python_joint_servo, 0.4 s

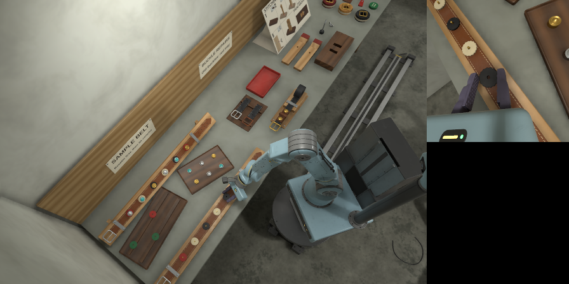R joints 22 24 -1 137 125 41 8, 525 -107 50, 76 12 -64, 16 -99 0, 34. Torso joints 447. Base. Camera 639 283 1419, -9 -44 -89, -96 29 -5
arm.servo_j([0.376, 0.416, -0.014, 2.384, 2.179, 0.710, 0.133])
arm.gripper.move(0.034)
torso.move(0.447)
base.move(0.000, 0.000, 0.000)

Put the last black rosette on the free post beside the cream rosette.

arm.servo_j([0.372, 0.431, -0.025, 2.399, 2.189, 0.741, 0.096])
arm.gripper.move(0.030)
